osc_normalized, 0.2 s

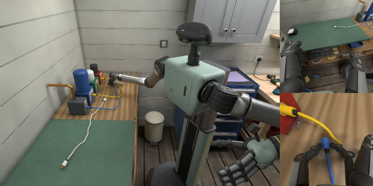R 233 -894 19, -17 -66 -73, -98 16 7, 19, tips 0 -21 145, 23 100 131, 0 17 147, -23 99 132. L 321 442 399, 70 -51 -50, -64 -75 -14, 126, tips 0 76 145, 23 -74 147, 0 -74 147, -23 -74 147. Base. Camera 704 629 840, -40 -76 -51, -89 46 1

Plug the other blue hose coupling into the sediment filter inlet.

[0.000, 0.000, 0.000, 0.000, 0.000, 0.000, 0.98, 0.000, 0.109, -0.057, 0.000, -0.017, 0.014, 0.000, -0.177, -0.096, 0.000, -0.017, 0.016, 0.000, 0.000, 0.000, 0.000, 0.000, 0.000, -1.00, 0.000, 0.000, 0.000, 0.000, 0.000, 0.000, 0.000, 0.000, 0.000, 0.000, 0.000, 0.000, 0.000, 0.000, 0.000]
